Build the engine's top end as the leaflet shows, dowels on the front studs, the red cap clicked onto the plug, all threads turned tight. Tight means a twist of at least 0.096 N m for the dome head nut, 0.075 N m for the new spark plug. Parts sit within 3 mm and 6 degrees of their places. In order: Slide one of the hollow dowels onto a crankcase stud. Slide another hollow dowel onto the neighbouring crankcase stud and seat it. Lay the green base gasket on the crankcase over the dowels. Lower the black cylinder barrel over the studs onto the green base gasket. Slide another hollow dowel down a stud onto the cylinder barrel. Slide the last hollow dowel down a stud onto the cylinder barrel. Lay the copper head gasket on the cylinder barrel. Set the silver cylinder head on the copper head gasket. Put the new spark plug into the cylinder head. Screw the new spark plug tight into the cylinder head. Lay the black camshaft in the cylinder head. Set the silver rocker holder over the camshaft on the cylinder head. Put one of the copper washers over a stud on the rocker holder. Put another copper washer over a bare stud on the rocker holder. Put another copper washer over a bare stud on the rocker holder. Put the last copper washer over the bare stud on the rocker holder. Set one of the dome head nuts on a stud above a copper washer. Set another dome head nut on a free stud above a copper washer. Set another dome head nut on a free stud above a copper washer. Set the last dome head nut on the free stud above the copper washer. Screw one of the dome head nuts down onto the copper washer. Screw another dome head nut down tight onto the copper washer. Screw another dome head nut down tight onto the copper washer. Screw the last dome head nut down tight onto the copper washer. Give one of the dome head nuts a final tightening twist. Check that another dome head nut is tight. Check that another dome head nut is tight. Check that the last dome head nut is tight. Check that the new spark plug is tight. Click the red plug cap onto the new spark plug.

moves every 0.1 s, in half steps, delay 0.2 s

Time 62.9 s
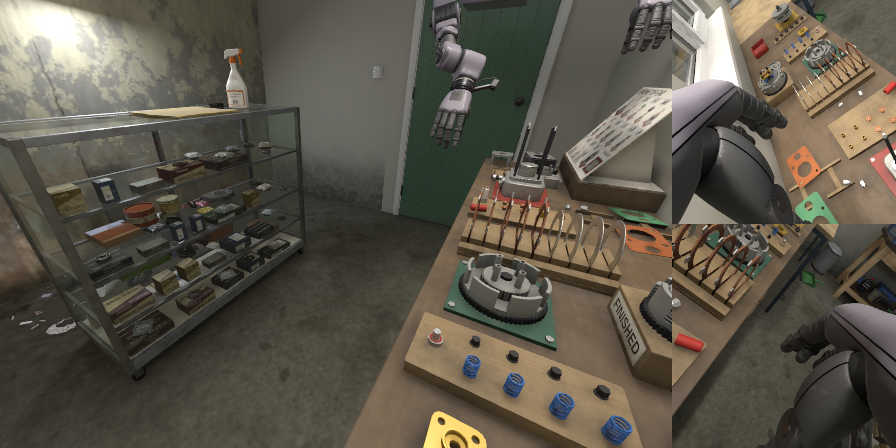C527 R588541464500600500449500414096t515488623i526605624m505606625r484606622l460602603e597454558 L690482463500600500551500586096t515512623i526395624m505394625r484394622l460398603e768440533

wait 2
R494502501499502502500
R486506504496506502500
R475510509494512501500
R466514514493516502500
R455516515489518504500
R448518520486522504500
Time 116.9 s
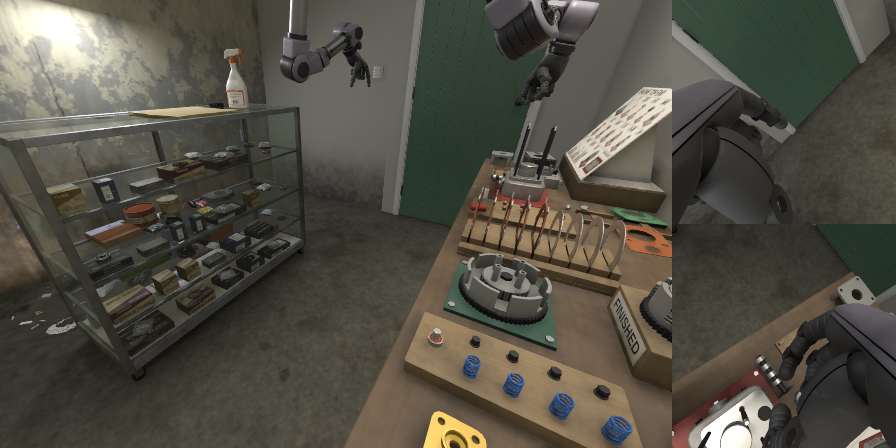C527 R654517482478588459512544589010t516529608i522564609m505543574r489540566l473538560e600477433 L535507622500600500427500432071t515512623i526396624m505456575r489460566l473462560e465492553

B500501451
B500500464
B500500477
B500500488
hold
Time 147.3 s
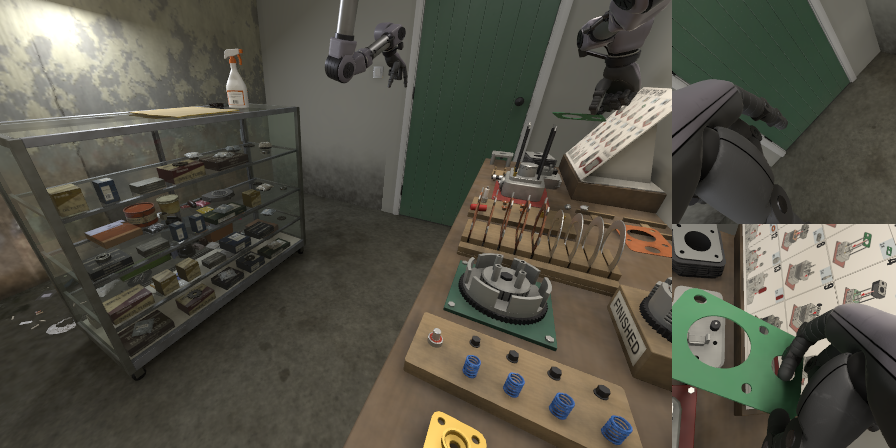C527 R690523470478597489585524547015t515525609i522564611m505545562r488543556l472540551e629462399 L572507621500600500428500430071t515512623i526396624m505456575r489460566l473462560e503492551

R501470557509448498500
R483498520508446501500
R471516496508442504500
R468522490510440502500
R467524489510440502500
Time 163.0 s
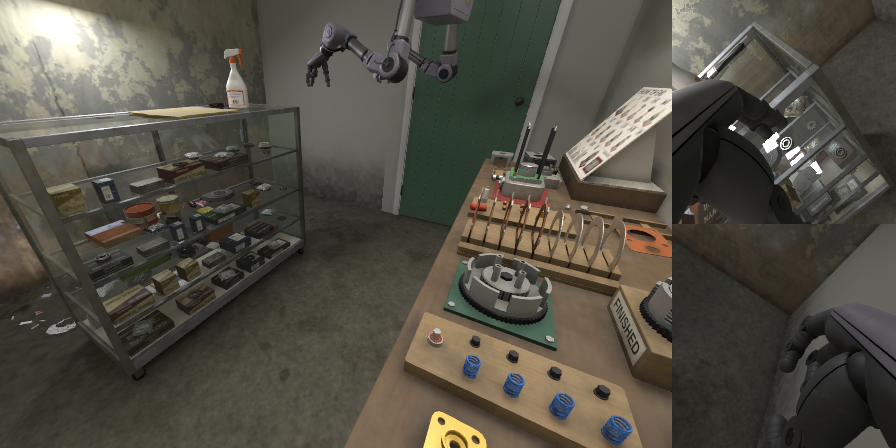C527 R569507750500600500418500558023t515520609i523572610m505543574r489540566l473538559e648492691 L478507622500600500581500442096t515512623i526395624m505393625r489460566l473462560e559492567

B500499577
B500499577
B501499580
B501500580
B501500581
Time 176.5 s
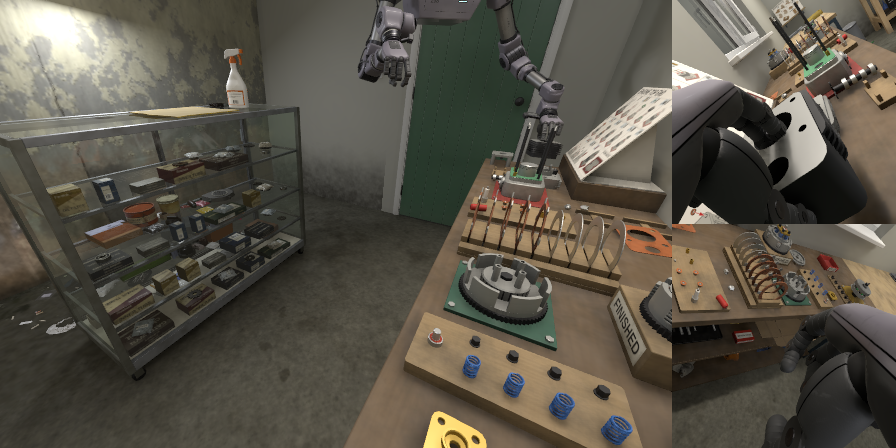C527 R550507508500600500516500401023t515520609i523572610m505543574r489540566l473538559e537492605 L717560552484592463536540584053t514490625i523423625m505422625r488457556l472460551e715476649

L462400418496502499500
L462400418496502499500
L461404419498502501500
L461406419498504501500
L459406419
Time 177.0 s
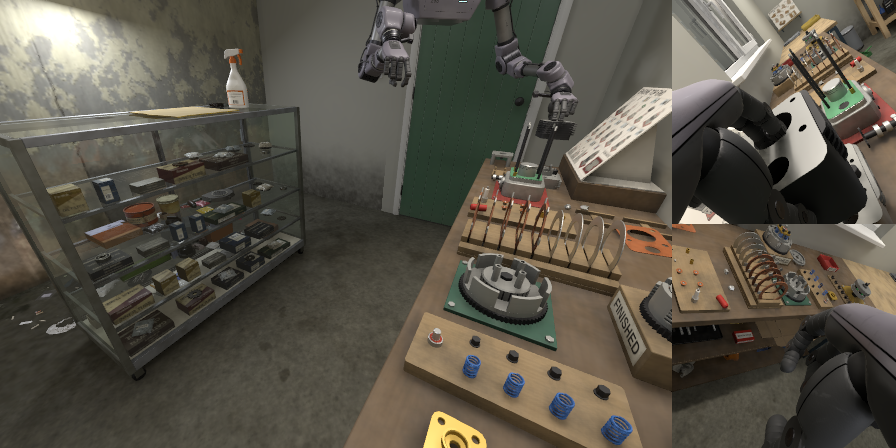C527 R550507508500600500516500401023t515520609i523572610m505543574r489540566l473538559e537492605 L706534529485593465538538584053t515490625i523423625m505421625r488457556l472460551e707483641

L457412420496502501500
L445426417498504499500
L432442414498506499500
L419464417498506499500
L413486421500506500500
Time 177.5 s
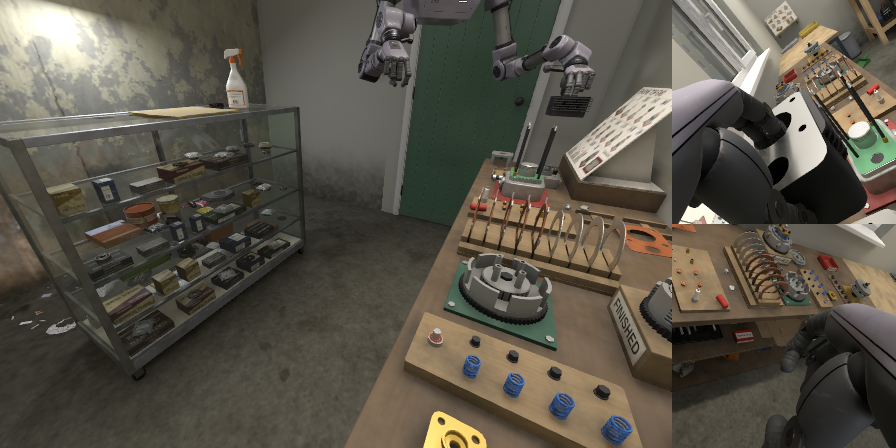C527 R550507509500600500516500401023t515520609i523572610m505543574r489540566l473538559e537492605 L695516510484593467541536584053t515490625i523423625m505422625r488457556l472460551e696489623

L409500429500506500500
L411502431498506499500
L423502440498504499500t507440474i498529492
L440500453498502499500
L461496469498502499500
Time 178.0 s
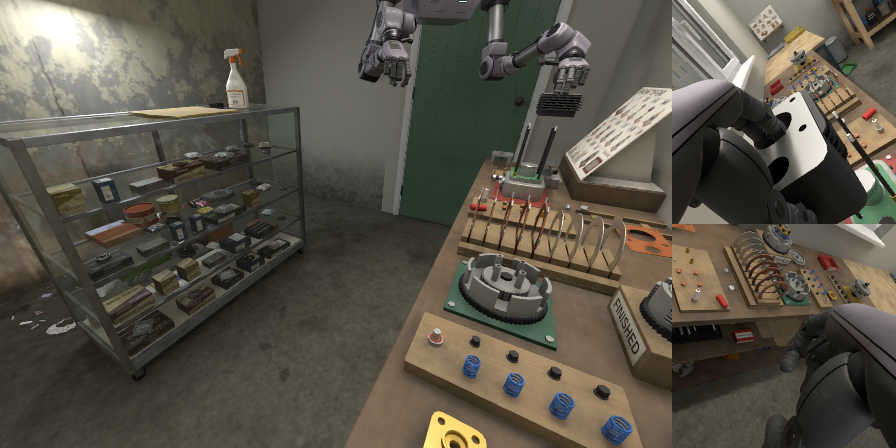C527 R550507508499600500516500401023t515520609i523572610m505543574r489540566l473538559e537492605 L671514489484594471547533582053t515490625i523423625m505421625r488457556l472460551e669489598

L478492482
L492490490
L499490496
hold
hold
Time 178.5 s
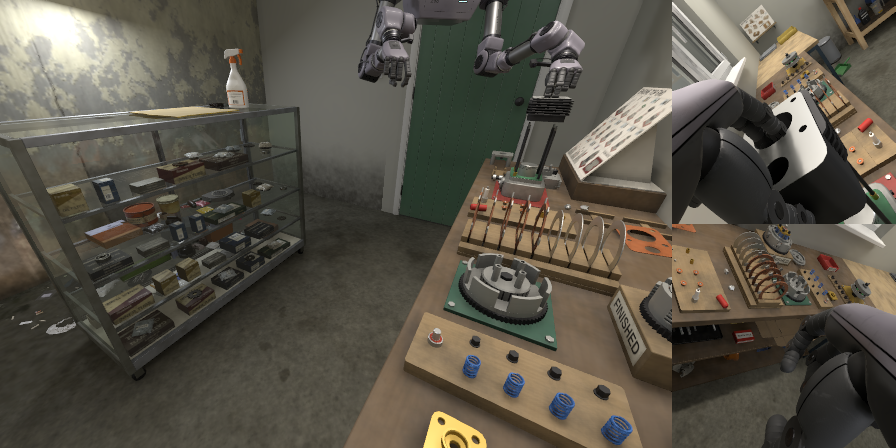C527 R550507508500600500516500401023t515520609i523572610m505543574r489540566l473538559e537492605 L661516481485595472548532582053t513490625i523423626m505421625r488457556l472460551e660486590

L502490499495500503500
L502490499
L502494499497500503500
L501500498497500505500
L501504498497500505500
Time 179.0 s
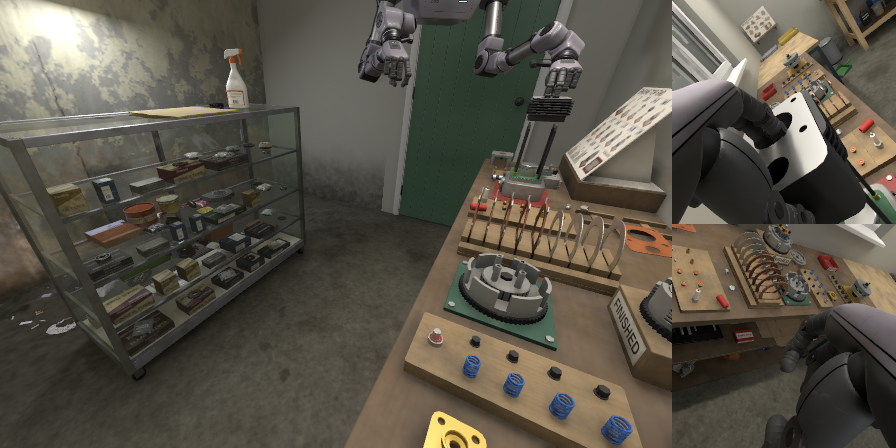C527 R550507509500600500516500401023t515520609i523572610m505543574r489540566l473538559e537492605 L661516482484595472548532581053t513490625i523423626m505421625r488457556l472460551e660486590

L501504498
L501504496
L501504496
L502502499
L502502499
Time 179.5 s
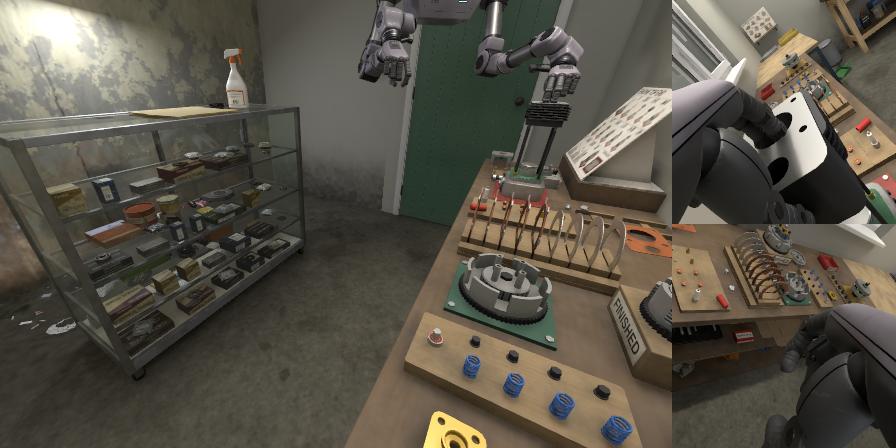C527 R550507508500600500516500401023t515520609i523572610m505543574r489540566l473538559e537492605 L660520481483594472548533582053t513490625i523423626m505421625r488457556l472460551e661486590

L501506498
L501508498
L501514498t510440474i498529491
L502526499
L500538500
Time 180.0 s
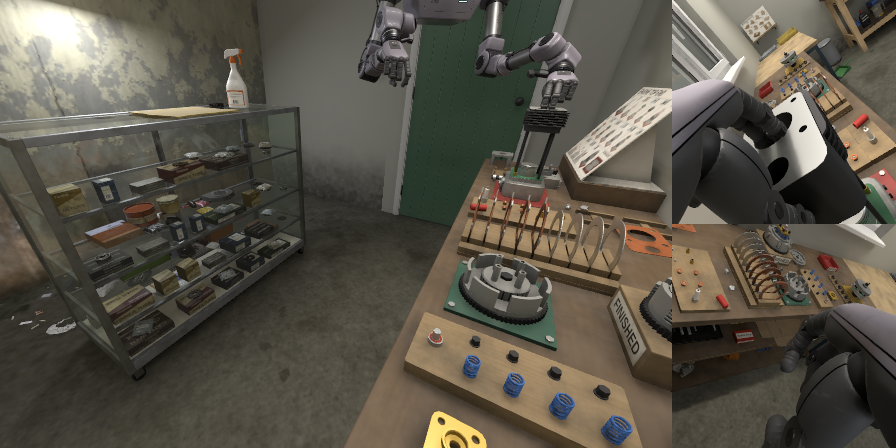C527 R550507509500600500516500401023t515520609i523572610m505543574r489540566l473538559e537492605 L660525481483594472548533582053t514490625i523423626m505421625r488457556l472460551e662486591

L501542498
L501542498
L501544498
L501544498
L501544498
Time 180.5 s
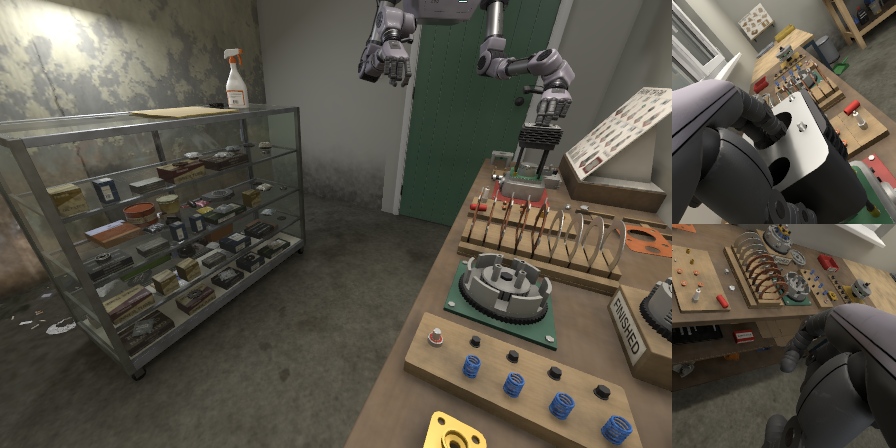C527 R550507508500600500516500401023t515520609i523572610m505543574r489540566l473538559e537492605 L660537481483594472548533581052t515490625i523423625m505421625r488457556l472460551e663486590

L501542498
L501542498
L501534498
L501524498
L501514498
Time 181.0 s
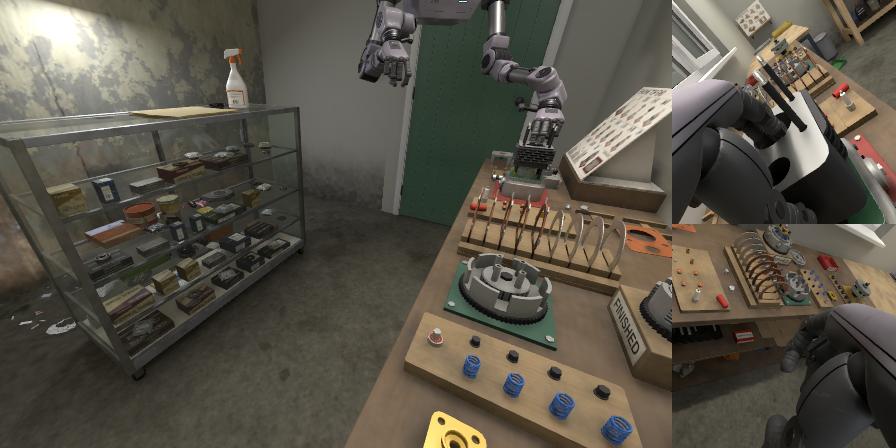C527 R550507508500600500516500401023t515520609i523572610m505543574r489540566l473538559e537492605 L660551481483594472548533581052t515490625i523423625m505421625r488457556l472460551e666485587

L501510498
L501506498
L501506498
L499506498
L499506498
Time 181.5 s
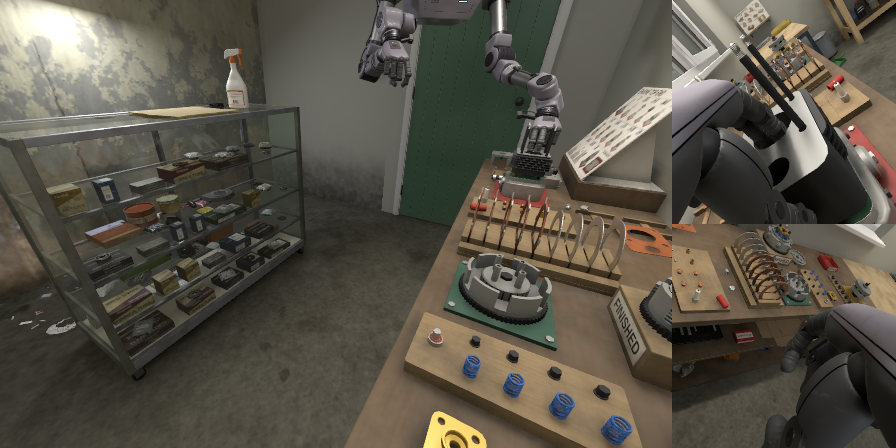C527 R550507508500600500516500401023t515520609i523572610m505543574r489540566l473538559e537492605 L660556481483594472548533581052t515490625i523423625m505421625r488457556l472460551e667483584

L501498498
hold
hold
L499502496499500502500t503466493i499515497m500515496
Lt500501500i500501500m500501500
Li500499500m500499500
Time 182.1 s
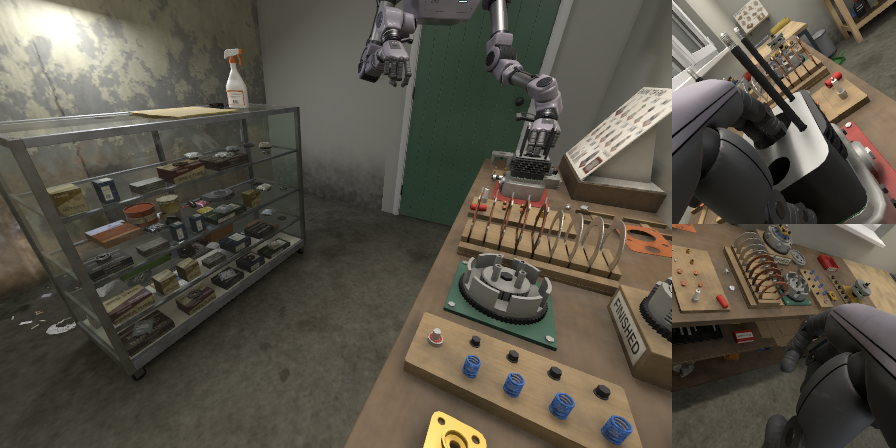C527 R550507508500600500516500401023t515520609i523572610m505543574r489540566l473538559e537492605 L660558481483595472548532582053t515490625i523423625m505421625r488457556l472460551e668482582

Lt500502500i500497500
Lm500498500
Lt501500500i500498500
Lt500502500i500495500m500496500r500500501
Lt500503500i501492500m500493500r500500504l500501504
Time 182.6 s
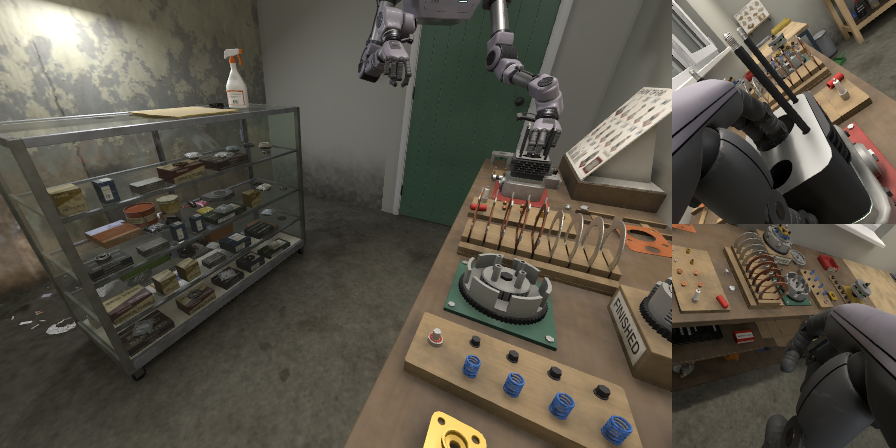C527 R550507508500600500516500401023t515520609i523572610m505543574r489540566l473538559e537492605 L660558480483594472547533582058t515493624i523421625m505419626r488457555l472460551e668482582

L499506504500500500500t500503500i501490500m500490500r500503507l501503505
Lt500503500i501490500m500489500r500502510l501502506
Lt500502500i501494500m500494500l500501505
L498502499i500498500r500500507
L497496497t500499500i500501500m500501500r500499507l500500502
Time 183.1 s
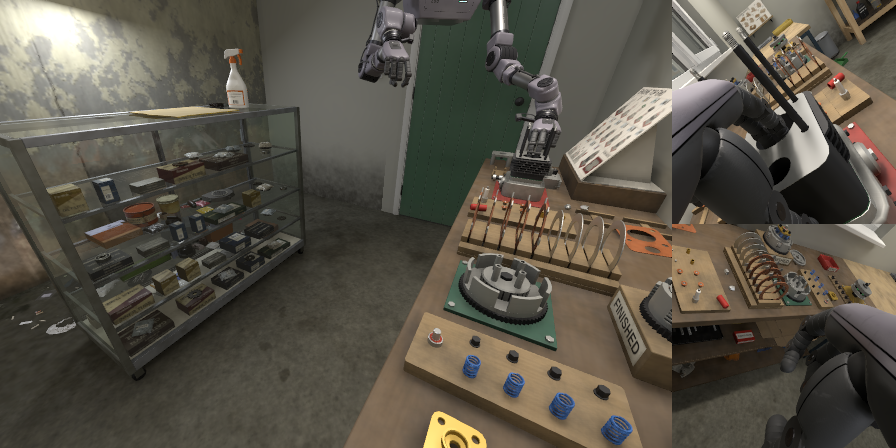C527 R550508508500600500516500401023t515520609i523572610m505543574r489540566l473538559e537492605 L661558481483594471547534582072t515497624i524410626m505409626r489461561l473462556e668483583

L497488497t500499500i500502500m500502500r500498507
L499478498m500503500r500497507
L502470501r500496507
L511464513r500496505
L520464532r500496503
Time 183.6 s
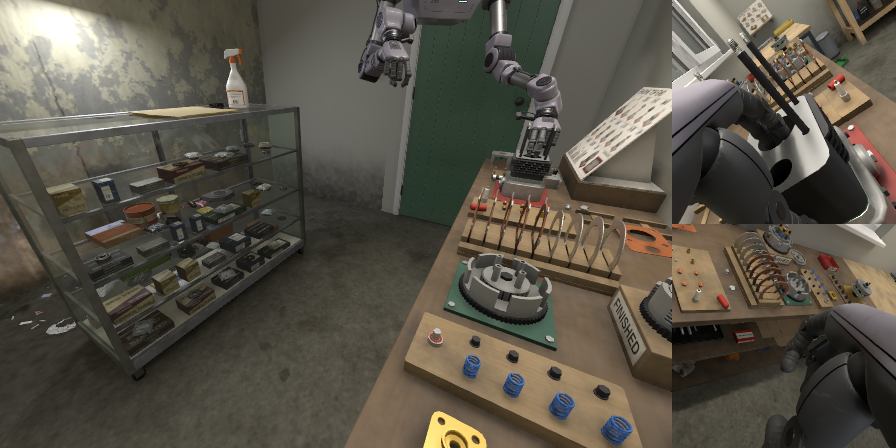C527 R550508509500600500516500401023t515520609i523572610m505543574r489540566l473538559e537492605 L661556482482594471547534582073t515497624i524409625m505408626r489462567l473462559e667484585

L533464548504496501500r500496501
L543464557505490503500r500501496
L552454553508480508500r500502495
L565444550511470513500
L574438550514464516500r500501497
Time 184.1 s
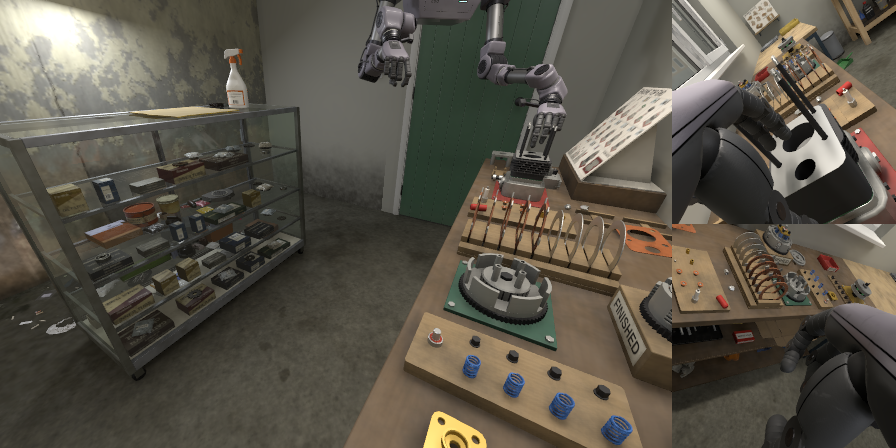C527 R550507508500600500516500401023t515520609i523572610m505543574r489540566l473538559e537492605 L667545490482594471543534584073t515497624i524410625m505410626r489457571l473462559e668490599

L577434551514460518500
L574434548514460518500
L569440545512462516500
L558448538511468513500
L548458531510474511500
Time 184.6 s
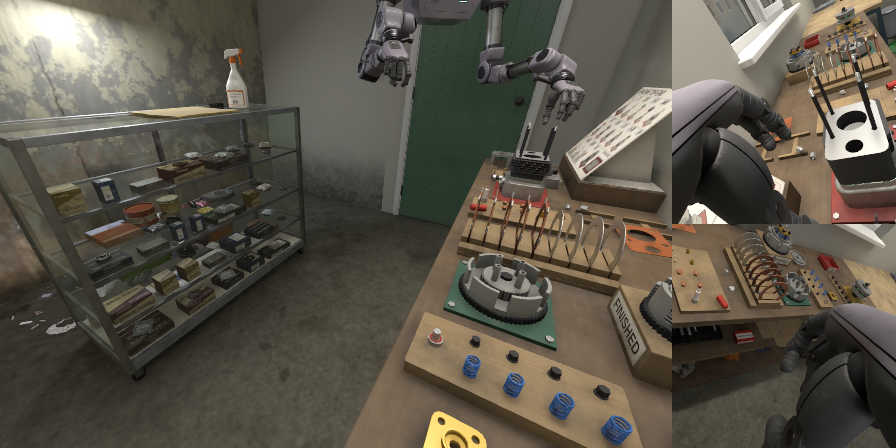C527 R550507508500600500516500401023t515520609i523572610m505543574r489540566l473538559e537492605 L686528504477594475509527596072t515497624i524410625m505410626r489460566l473462559e677493616

L535470524506480508500
L523480514503488505500
L511490507501494502500
hold
hold
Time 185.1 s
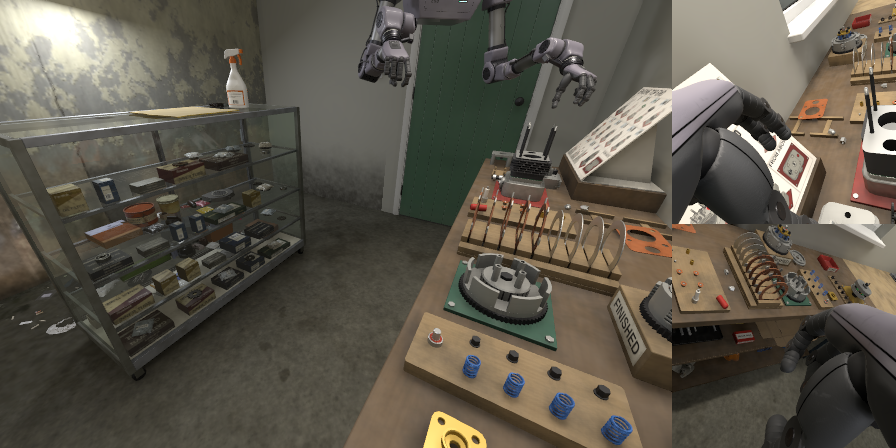C527 R550507508500600500516500401023t515520609i523572610m505543574r489540566l473538559e537492605 L698518512474594476485520597072t515497624i524410625m505410626r489460566l473462559e687492624

hold
Lm500501499
Lt500503501i500496501m500513497
Lt500509500i501491500m500534482
Lt500513499i501488499m500541463
Lt500511498i501490498m500531455
hold
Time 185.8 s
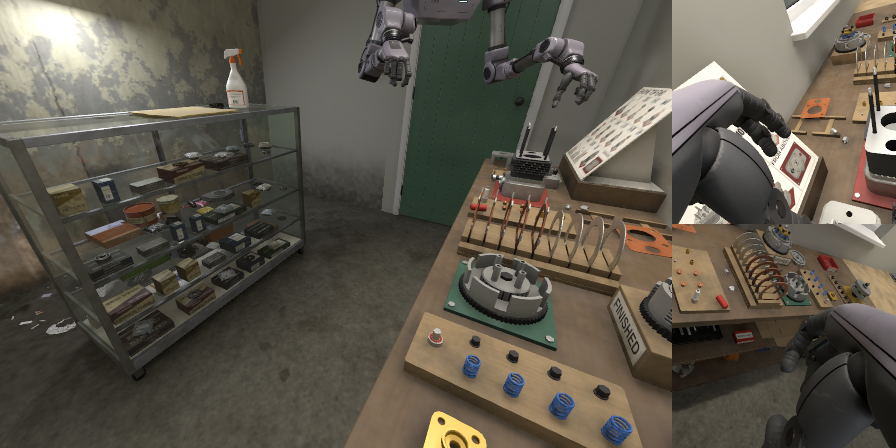C527 R550507508500600500516500401023t515520609i523572610m505543574r489540566l473538559e537492605 L698517512474594476484520597070t515501625i525405626m505426620r489460566l473462559e687492624

Lt500503499
Lm500501496
Lm500500498
hold
B501498501
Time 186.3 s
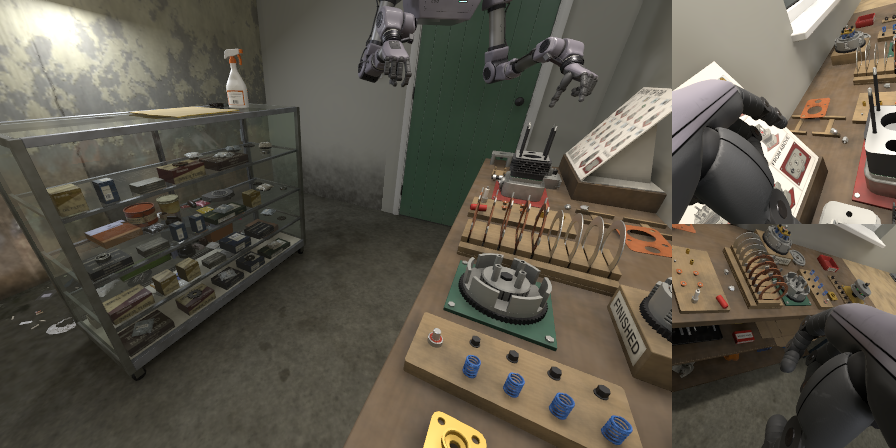C527 R550507508500600500516500401023t515520609i523572610m505543574r489540566l473538559e537492605 L698517512474594476484520597071t515512623i526395624m505457575r489460566l473462559e687492624

B504494504
B507489507
B509484510
B512480513
B514476515
B517471518
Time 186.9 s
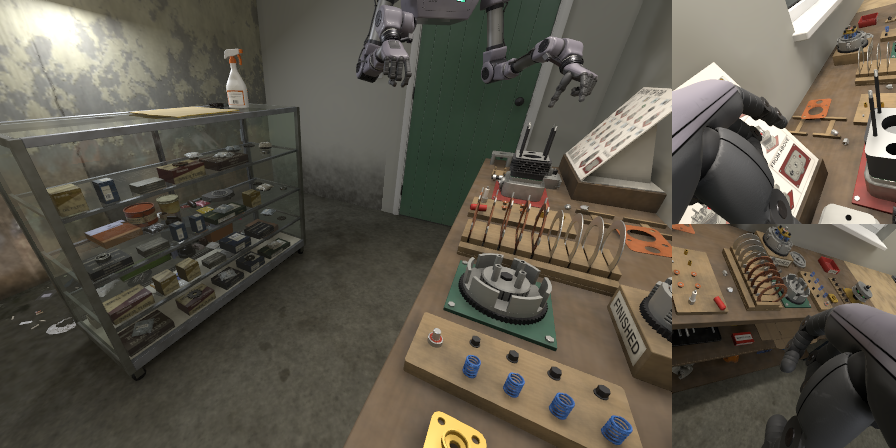C527 R548507503500600500518500402023t515520609i523572610m505543574r489540566l473538559e532492598 L696517510475594476482520596072t515512623i526395624m505457574r489460566l473462559e681492621

L498500499 B520467520
B522464523
B524460526
B526457528
B529453530
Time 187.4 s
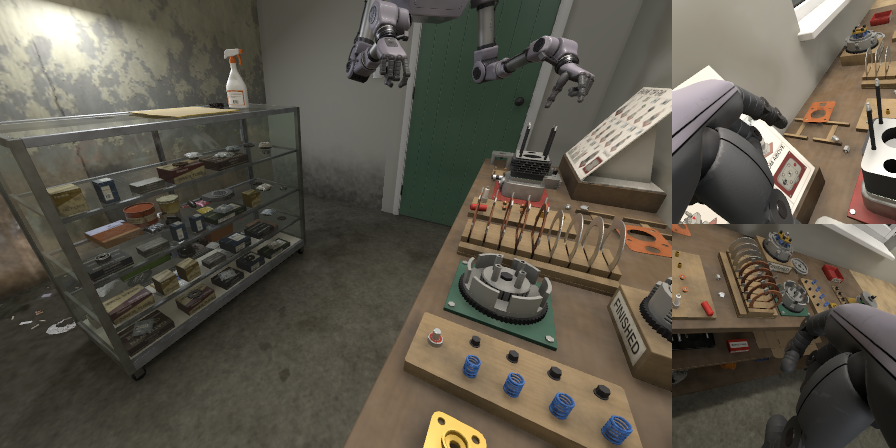C527 R543507487500600500525500403023t515520609i523572610m505543574r489540566l473538559e522492583 L690517504476594474475520595072t515512623i526395624m505457574r489460566l473462559e669492615

B531451531
B532448533
B533446535
B535443537
B537441538
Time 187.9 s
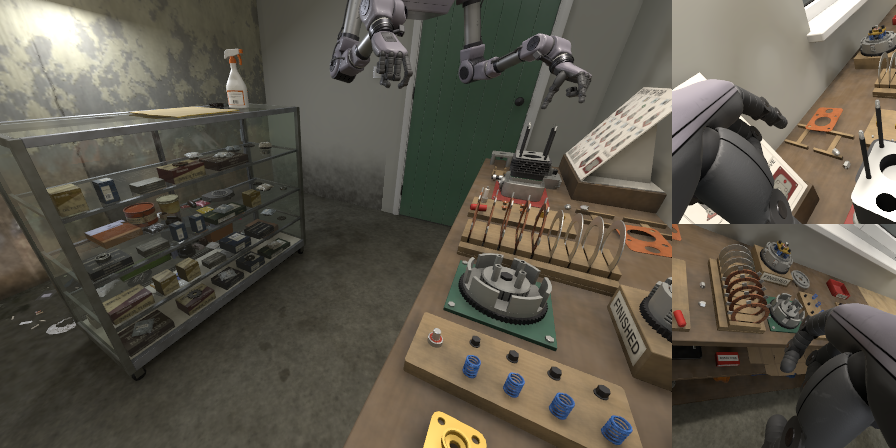C527 R538507460500600500536500407023t515520609i523572610m505543574r489540566l473538559e505492553 L682517494479594472465520591072t515512623i526395624m505457574r489460566l473462559e648492602

B538441538
B538440539
B538439539
B539438540
B540437540
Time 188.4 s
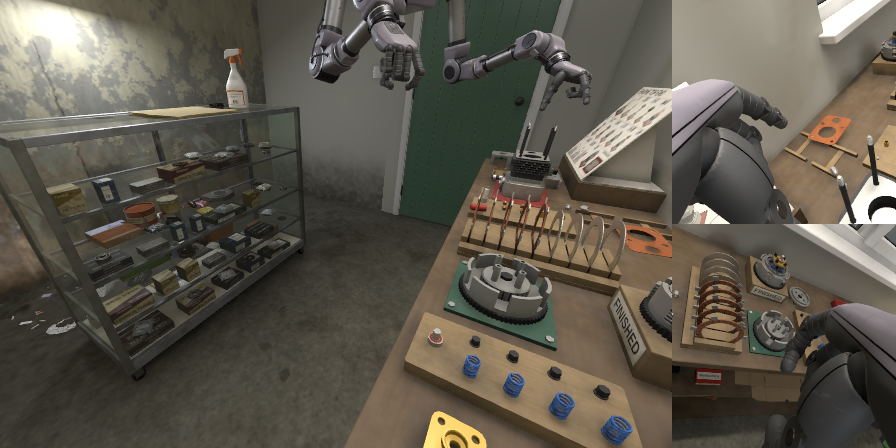C527 R535507425500600500549500413023t515520609i523572610m505543574r489540566l473538559e489492512 L672517479484594469452520585072t515512623i526395624m505457574r489460566l473462559e624492581

B539438540
B539437541
B539438540
B539439539
B537441538
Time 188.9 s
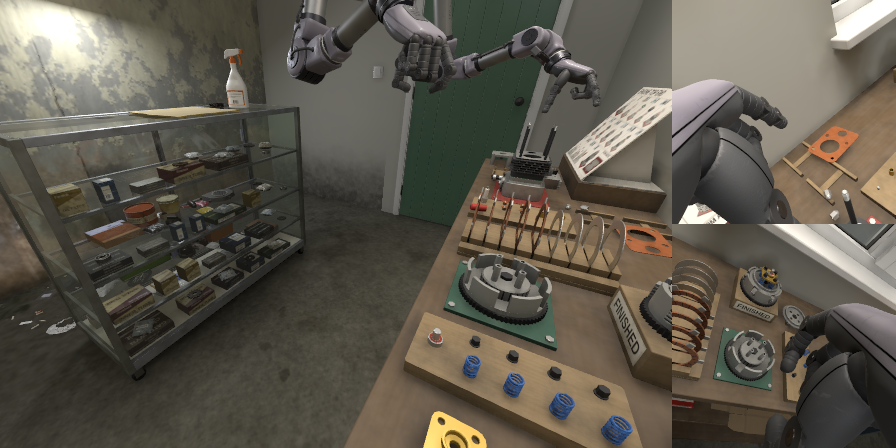C527 R537507388500600500562500421023t515520609i523572610m505543574r489540566l473538559e479492467 L665517463489594467439520577072t515512623i526395624m505457574r489460566l473462559e601492556

B536441538
B534444536
B533447534
B532449532
B530452530
